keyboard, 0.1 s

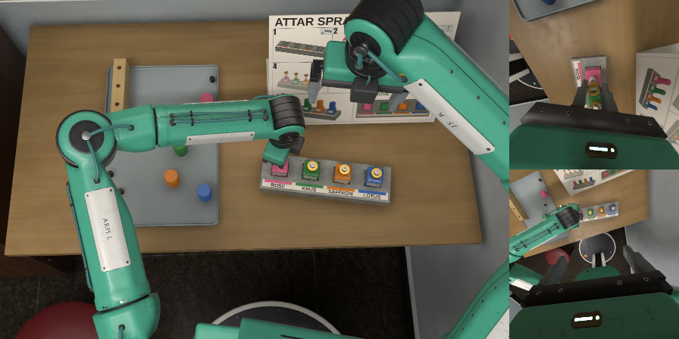R 148 783 375, -1 100 0, 99 1 -11, 110. L 57 1227 446, -1 100 -1, 37 1 93, 25. Base. Camera 1344, 0 95 32, 100 0 0

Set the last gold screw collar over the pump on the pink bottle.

L> f2 x11
